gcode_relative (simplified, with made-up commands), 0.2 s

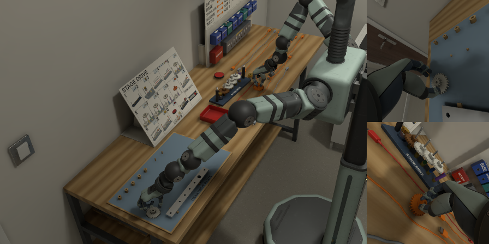R 454 -226 30, -1 0 -100, 100 -2 -1, 6, tips 13 28 104, 20 45 105, 5 46 105, -8 36 47. L 451 709 47, -1 0 -100, -82 -57 0, 40, tips 12 -13 104, 20 -65 105, 5 -66 105, -9 -34 55. Base. Camera -241 1445 1203, 46 -64 -62, -84 -53 -7

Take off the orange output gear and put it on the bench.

T1 G91 G1 X-0.2 Y0.5 Z-4.6 A0.0 B0.0 C0.0 S0.0
T2 G91 G1 X-0.5 Y0.0 Z0.3 A0.0 B0.0 C0.0 S39.6
